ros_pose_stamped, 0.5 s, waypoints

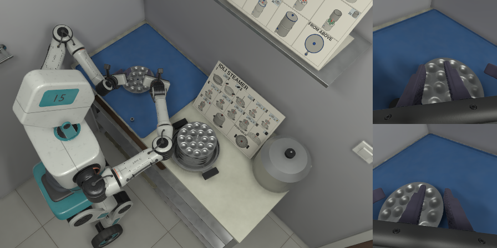R 595 224 926, 34 76 -55, 75 -57 -34, 38. L 478 315 926, 67 51 -54, 73 -59 34, 38. Base. Camera 55 -707 2394, 31 35 -88, 82 -57 6
right_pose: {position: {x: 0.5951, y: 0.2236, z: 0.9263}, orientation: {x: -0.820, y: -0.318, z: -0.337, w: 0.335}}
right_gripper: {position: 0.0375}
left_pose: {position: {x: 0.4776, y: 0.3152, z: 0.9258}, orientation: {x: -0.755, y: -0.448, z: -0.475, w: 0.055}}
left_gripper: {position: 0.0378}
base: {forward: 0.0000, left: 0.0000, turn_left: 0.000}

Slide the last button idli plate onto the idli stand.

right_pose: {position: {x: 0.5907, y: 0.2344, z: 0.9149}, orientation: {x: -0.817, y: -0.321, z: -0.336, w: 0.342}}
left_pose: {position: {x: 0.4675, y: 0.3249, z: 0.9155}, orientation: {x: -0.744, y: -0.462, z: -0.478, w: 0.066}}
base: {forward: 0.0002, left: 0.0000, turn_left: 0.000}
